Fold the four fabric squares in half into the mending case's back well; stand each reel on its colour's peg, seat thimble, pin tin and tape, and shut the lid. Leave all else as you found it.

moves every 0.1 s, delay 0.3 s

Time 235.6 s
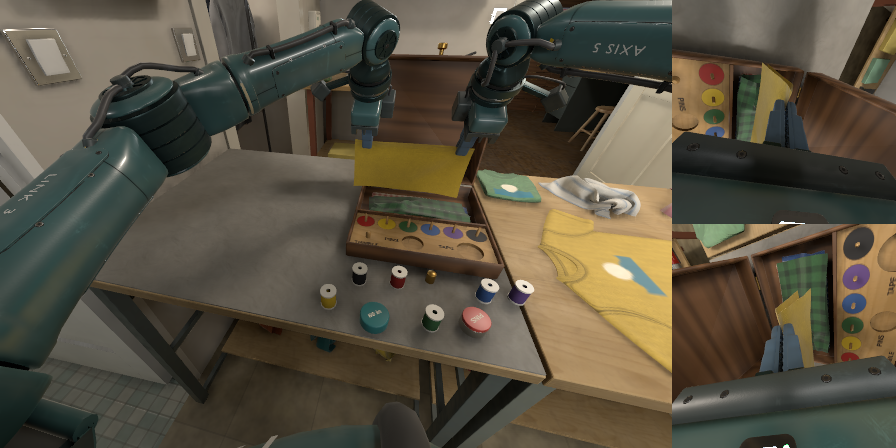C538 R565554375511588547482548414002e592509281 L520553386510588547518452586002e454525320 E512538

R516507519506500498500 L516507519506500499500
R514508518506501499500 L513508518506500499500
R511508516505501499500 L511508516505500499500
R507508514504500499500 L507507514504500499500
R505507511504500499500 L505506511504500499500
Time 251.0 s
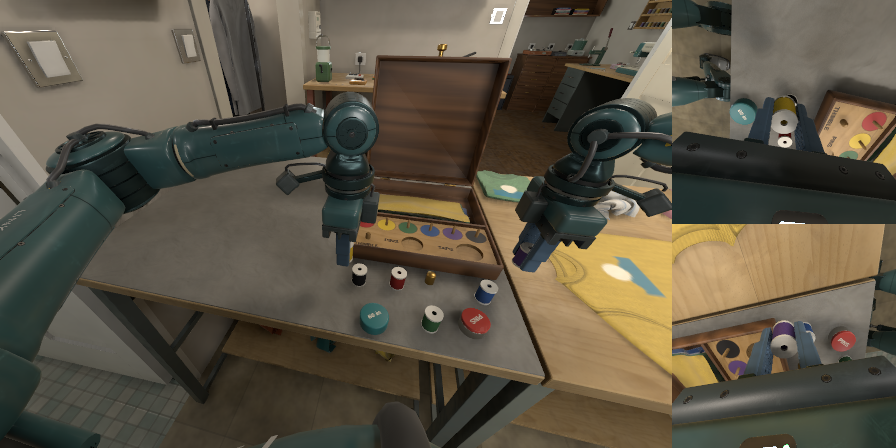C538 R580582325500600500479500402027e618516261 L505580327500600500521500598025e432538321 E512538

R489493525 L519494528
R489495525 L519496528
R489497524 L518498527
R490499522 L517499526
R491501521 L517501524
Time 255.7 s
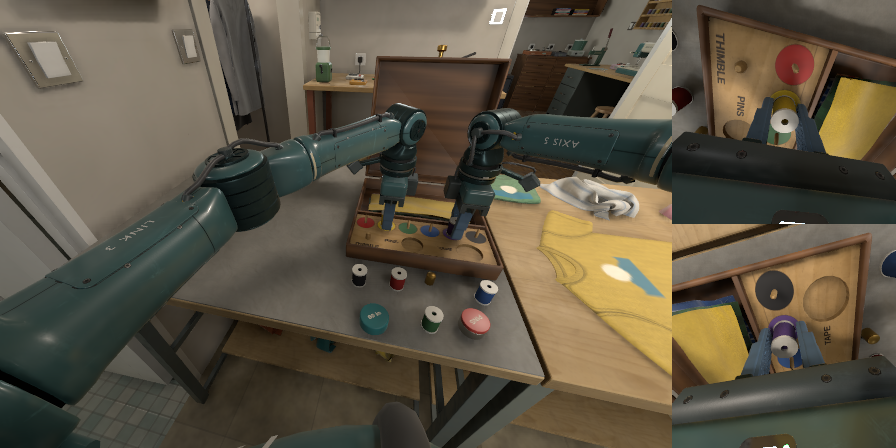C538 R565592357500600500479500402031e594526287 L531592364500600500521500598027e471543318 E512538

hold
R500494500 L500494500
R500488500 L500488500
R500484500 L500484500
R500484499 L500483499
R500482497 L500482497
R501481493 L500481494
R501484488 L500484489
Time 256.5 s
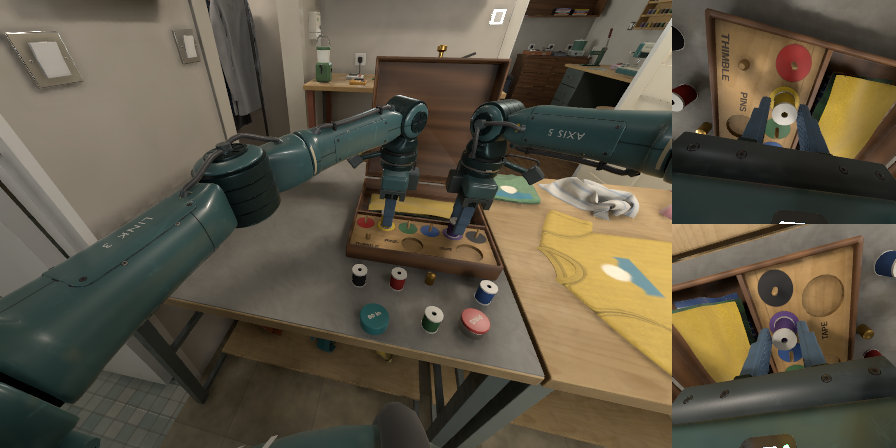C538 R565588357500600500479500402033e594524287 L531588364500600500521500598033e471541318 E512538

R501489484 L500489484e487493503
R502494480 L499495480
R502498477500500500503 L499498477
R502501474 L500501475
R502502474 L500502474500500500503
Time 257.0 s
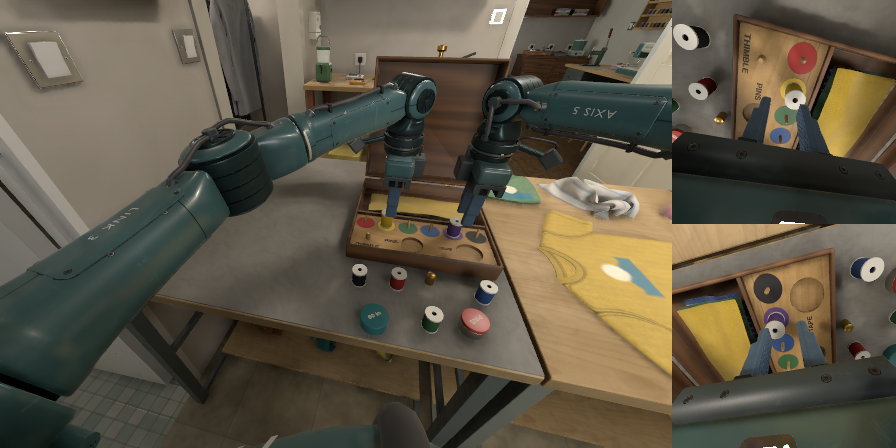C538 R565580352500600500479500402033e597519283 L531579359500600500521500598033e468537319 E512538

R502502473 L500502473
R502501474 L500502474
R502502475 L500503475
R502504477499500500503e511495486 L500504477
R502506479 L500505479
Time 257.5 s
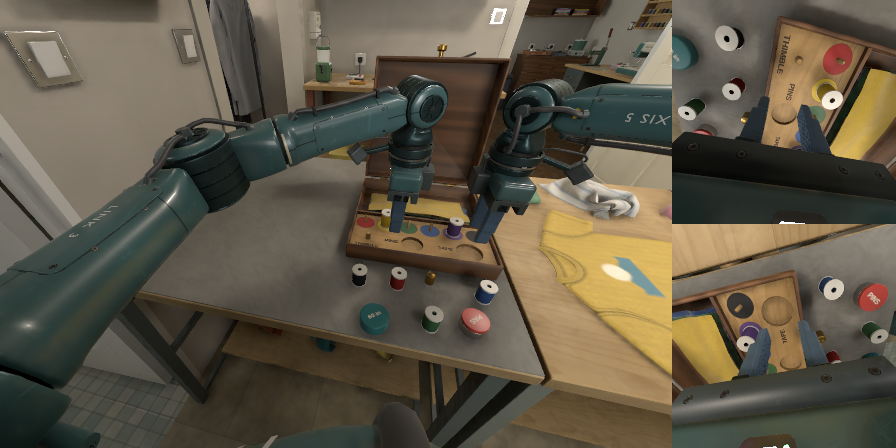C538 R567580339500600501479501402036e607516274 L530579346500600501521499598036e460538321 E512538

R502507480500499500504 L500506480499500500503
R502507482 L500507482
R501507484 L500507483
R501507486 L500507486e496500500
R501506488e505502494 L500506488e498500500
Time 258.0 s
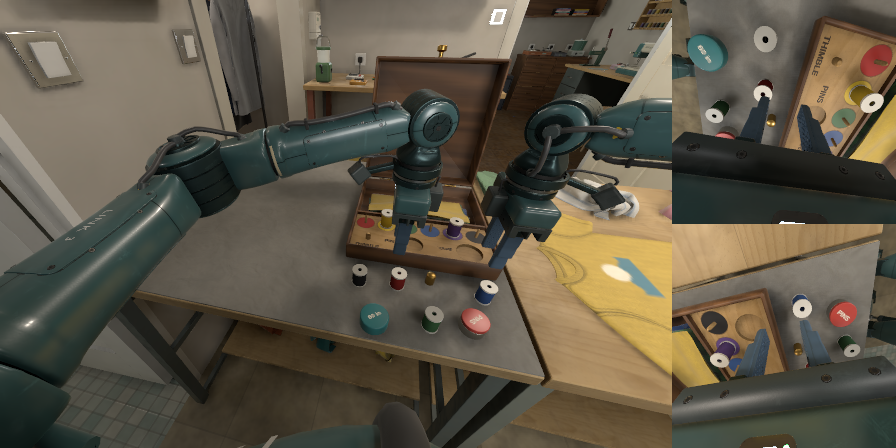C538 R568582327500600500479500402040e613515267 L530581334500600500521500598037e457540322 E512538

R501503493 L499503493
R500500498
hold
hold
R500504500 L501504500
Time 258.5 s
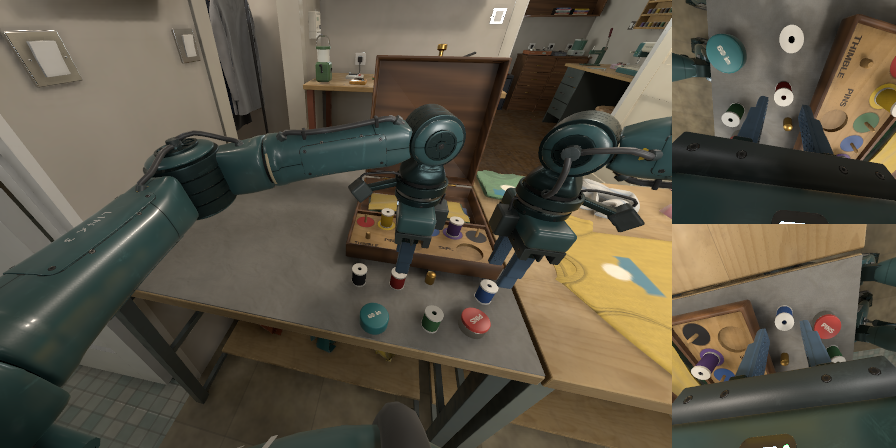C538 R568585320500600501479501402040e617516263 L530584327500600500521500598039e456541322 E512538

R500509500 L501509500
R500514501 L501514500
R499516501 L501515500
R499517501 L500517500
R500517500 L500517500
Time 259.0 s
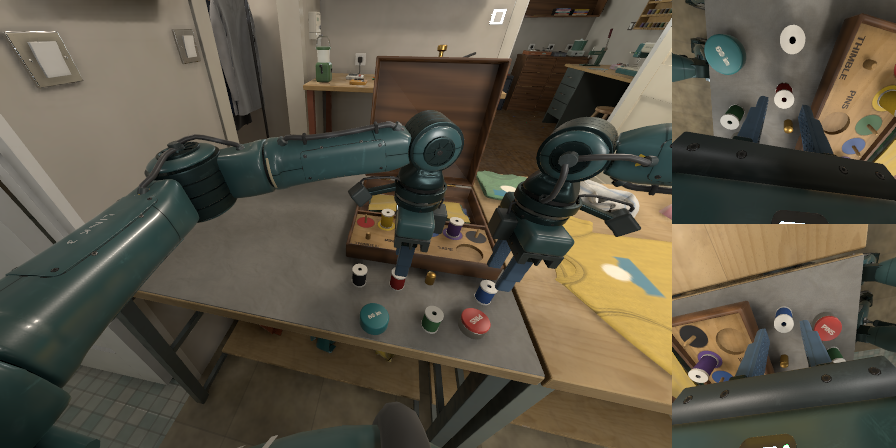C538 R568586320500600500479500402040e617517263 L530585327500600500521500598039e456542322 E512538

R500518500 L500517500
R500517500500501500500 L500516501
R500514500 L500514500
R500511500 L500511500
R500506500 L500506500
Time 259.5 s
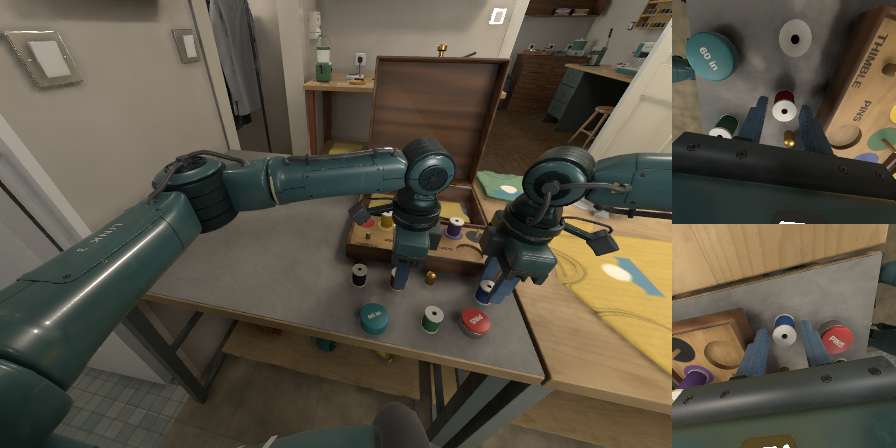C538 R568596320500600500479500402040e617520265 L530595327500600500521500598039e456547322 E512538

hold
R500500500
R500500500500500500497 L500500500500500500497
hold
R500500500500500500497 L500500500500500500497
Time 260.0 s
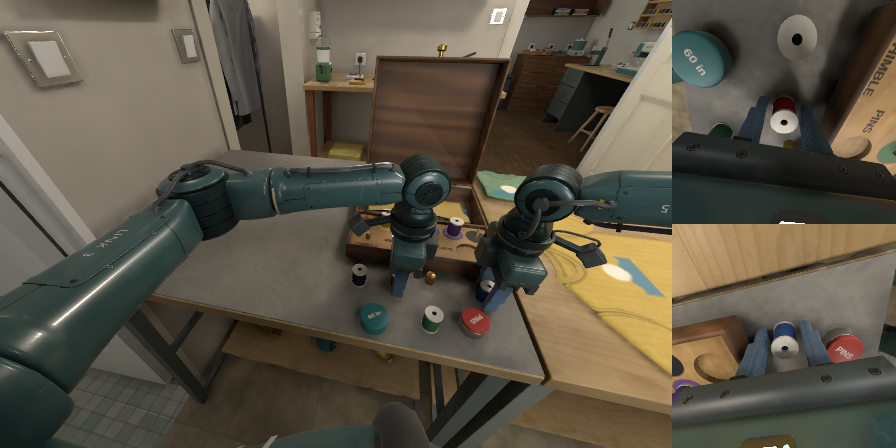C538 R568601320500600500479500402040e617522266 L530599328500600500521500598039e456550322 E512538

hold
R500500500500500500497 L500500500500500500497
hold
R500500500500500500497 L500500500500500500497
hold
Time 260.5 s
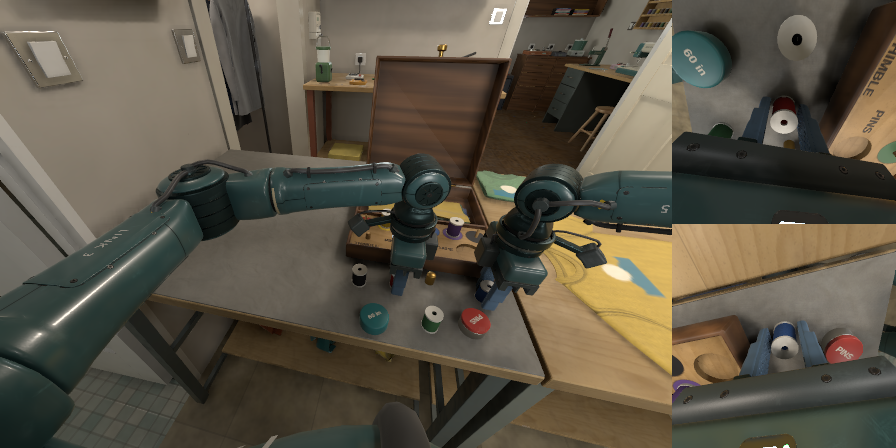C538 R568601320500600500479500402034e617522266 L530599328500600500521500598033e455550322 E512538

R500500500500500500497 L500500500500500500497
hold
R500500500500500500497
hold
hold
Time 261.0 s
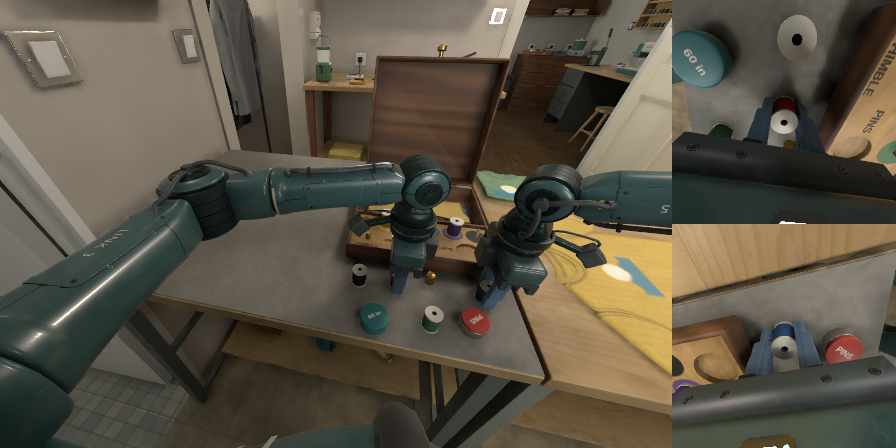C538 R568601320500600500479500402026e617522266 L530599328500600500521500598027e455550322 E512538

hold
R500494500 L500495500
R500489500 L500489500
R500485500 L500485500
R500484500 L500484500
R500483500 L500483500
R500482500 L500482500
R499481503 L500481503
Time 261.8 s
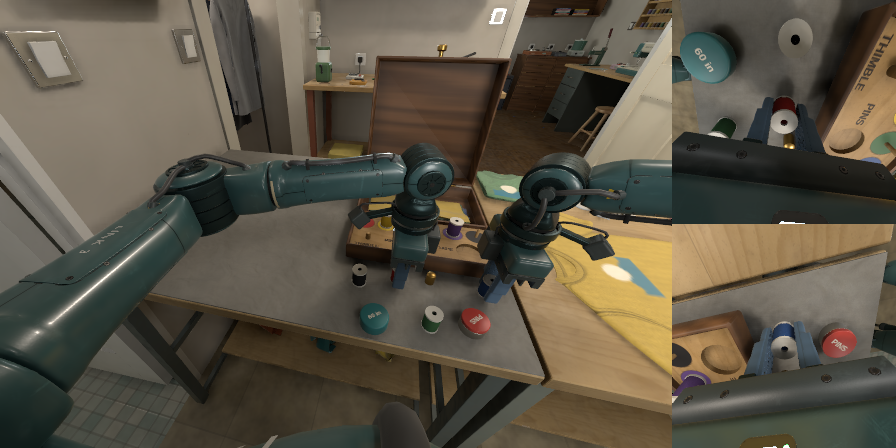C538 R568597320500600500479500402026e617521266 L530596328500600500521500598027e456548322 E512538

R498480506e498496501 L498481506e500486500
R496480511e491489506 L496481511
R494481515 L495482516
R493485518 L495485518
R493490519 L495490519
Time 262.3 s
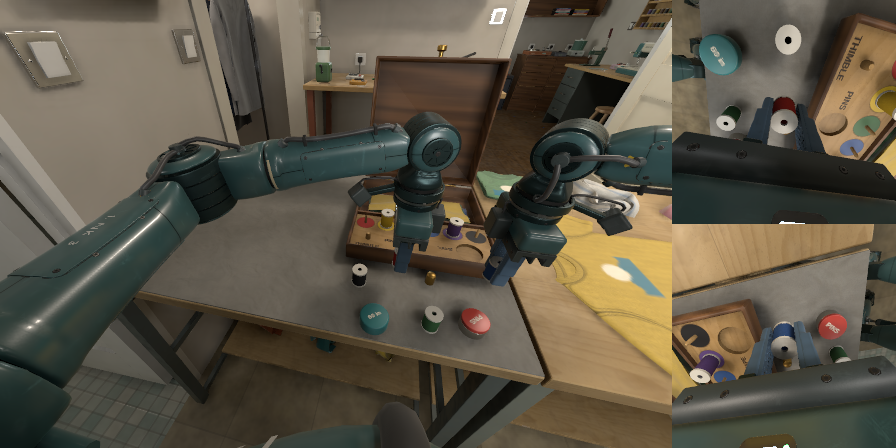C538 R568587321500600500479500402026e616518265 L530586329500600500521500598027e456543322 E512538

R493493520 L494492521
R492494523 L493493523
R491495524 L492495524
R491496525 L493496525
R491497525 L493497525
